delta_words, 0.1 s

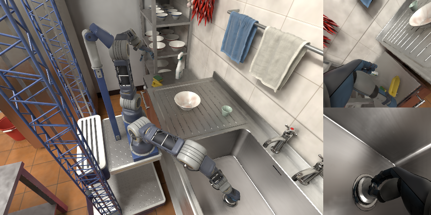R 409 1082 378, 5 100 -2, 94 -5 -34, 12, tips 13 28 104, 20 52 105, 6 51 104, -8 37 46. L -119 606 1218, 0 100 0, -94 0 -33, 81, tips 13 10 103, 18 -89 104, 3 -89 105, -11 -90 102. Camera 1725, -1 68 74, 100 1 0

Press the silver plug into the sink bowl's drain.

R away 1 tipaway 0 close 12t500516494i498491497m499492497r500500500 L right 0 tipaway 0
